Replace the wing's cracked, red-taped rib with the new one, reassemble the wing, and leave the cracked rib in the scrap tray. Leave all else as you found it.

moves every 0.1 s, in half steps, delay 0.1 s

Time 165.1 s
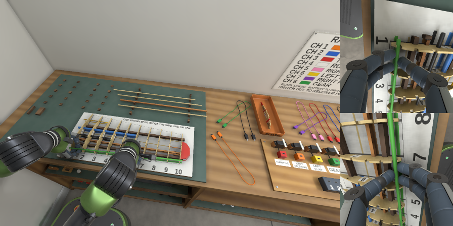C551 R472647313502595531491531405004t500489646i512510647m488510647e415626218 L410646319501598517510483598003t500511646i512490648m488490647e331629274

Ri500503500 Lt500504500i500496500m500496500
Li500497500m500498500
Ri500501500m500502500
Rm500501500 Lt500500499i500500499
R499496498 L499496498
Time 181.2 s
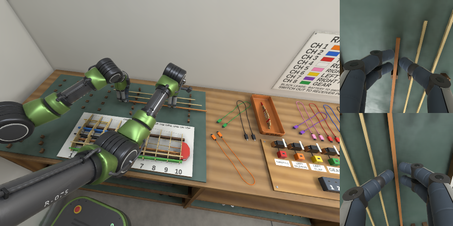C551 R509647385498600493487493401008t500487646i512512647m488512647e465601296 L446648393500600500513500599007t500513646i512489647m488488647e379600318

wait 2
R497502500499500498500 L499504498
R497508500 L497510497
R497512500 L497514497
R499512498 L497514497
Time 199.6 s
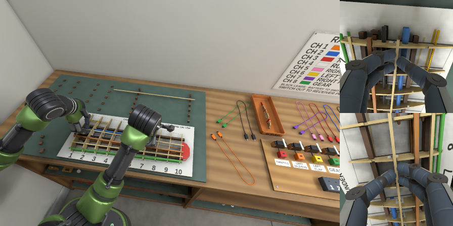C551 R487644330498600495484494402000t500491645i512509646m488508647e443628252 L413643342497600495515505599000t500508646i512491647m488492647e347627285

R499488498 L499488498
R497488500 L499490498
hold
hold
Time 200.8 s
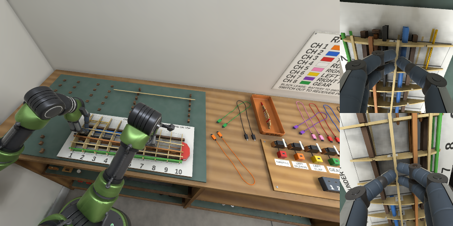C551 R487643330498600495484494402000t500491645i512509646m488508647e443628253 L413642342497600495515505599000t500509646i512491647m488492647e348626286

R499506498 L499506498
R499506498 L499506498
L499504498
L499502498
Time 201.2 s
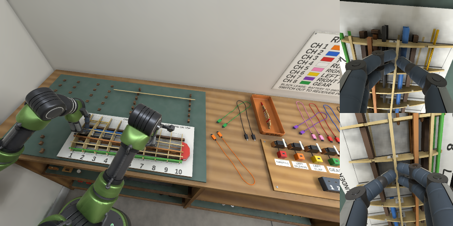C551 R487644330498600495484494402000t500491645i512509646m488508647e443628252 L413643342497600495515505599000t500509646i512491647m488492647e348627285

hold
hold
R499500498
hold
R499502498
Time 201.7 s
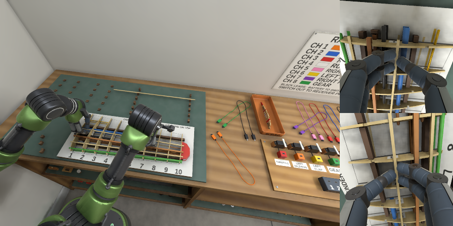C551 R487645330498600495484494402000t500491645i512509646m488508647e443628252 L413644342497600495515505599000t500509646i512491647m488492647e347627285

hold
hold
hold
Rt500503499m500496499 Lt500496499i500503499m500505498
Rt500501500i500499500m500499500 Lt500499500i500501500m500502500
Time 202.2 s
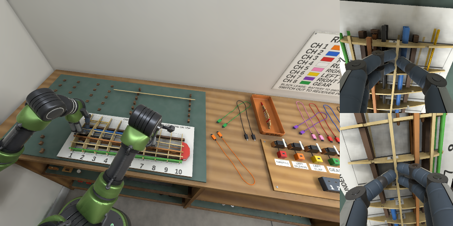C551 R487645330498600495484494402000t500491645i512509646m488508647e443628252 L413644342497600495515505599000t500509646i512491647m488492647e347627285

Rt500499500i500501500m500501500 Lt500501500i500499500m500499500
Rt500498500i500502500m500502500 Lt500502500i500498500m500498500
Rt500498500i500503500m500502500 Lt500503500i500496500m500496500
hold
Rt500498500i500501500m500502500 Lt500502500i500499500m500498500
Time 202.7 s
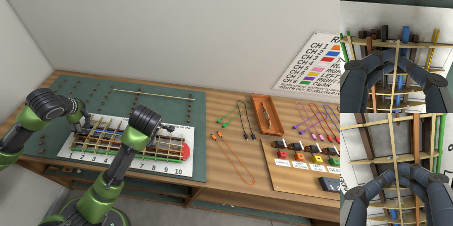C551 R487645330498600495484494402005t500489646i512511646m488511647e443628252 L413644342497600495515505599005t500511646i512489647m488489647e347627285

Lt500501499
R499498498m500501499 Lm500500499
R499492498 L499494498m500501499
R499486498 L499488498
R499474498 L499480498
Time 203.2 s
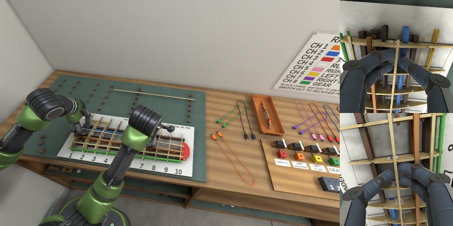C551 R487645330498600495484494402007t500487646i512512646m488512646e443628252 L413643342497600495515505599007t500513645i512488647m488488647e348626286

R500468503 L500474503
R501464520 L502472519
R501468543501498502500 L509476539
R504478574503496500500 L517484571502500499500
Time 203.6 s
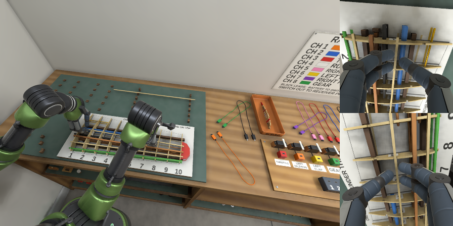C551 R488640332498600495484495402008t500487646i512512646m488512646e445627257 L413639344497600495515505599007t500513645i512488647m488488647e351625288

R508488602 L524492596
R509494619502496499500 L528496614503498497500
R510496626503496497500 L530496620
R511498628503496497500 L531498621503498497500
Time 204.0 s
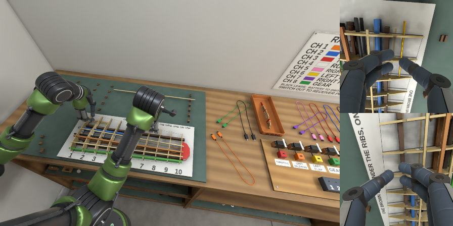C551 R490638349498600495486495401008t500487646i512512646m488512646e451622270 L418638360498600496515504599007t500513645i512488647m488488647e358621298

R511496628504496499500 L531498621
R509496629504496499500 L530498623504498499500
R509496629506496498500 L530496623
R509498629506496498500 L531498621505498496500
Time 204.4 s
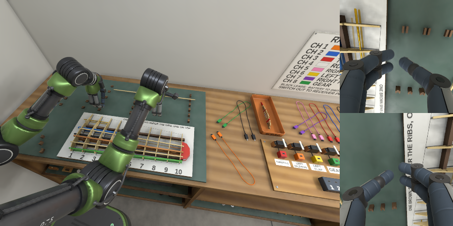C551 R492638370499600496488496401008t500487646i512512646m488512646e456613285 L424638380498600497514503599007t500513645i512488647m488488647e366613310

R509498629506496498500 L531498621
R510498626504496499500 L530498620505498496500
R509498622504496499500 L529500615
R508510599504496499500 L523512595
